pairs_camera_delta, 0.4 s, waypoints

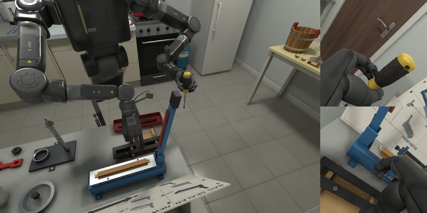R -98 151 715, 1 74 67, 30 64 -71, 73, tips 15 3 124, 24 90 125, 6 91 125, -10 40 66, -21 39 59. L 114 -78 709, -4 81 -58, -100 -2 4, 20, tips 15 -29 124, 24 -63 125, 6 -65 125, -10 -43 56, -22 -42 51. Base. Camera 659, -1 -74 -68

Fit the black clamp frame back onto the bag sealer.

R: position x=+0 y=+28 z=+25 grip=-7 thumb thumb_x=+0 thumb_y=+2 thumb_z=+0 index index_x=+0 index_y=-1 index_z=+0 middle middle_x=+0 middle_y=-3 middle_z=+0 ring ring_x=+0 ring_y=+0 ring_z=+1 little little_x=+0 little_y=+0 little_z=+1 | L: position x=+0 y=+0 z=+0 grip=-14 thumb thumb_x=+1 thumb_y=-17 thumb_z=-5 index index_x=-2 index_y=+7 index_z=-2 middle middle_x=+0 middle_y=+7 middle_z=-2 ring ring_x=+0 ring_y=+0 ring_z=+0 little little_x=+1 little_y=+0 little_z=+0
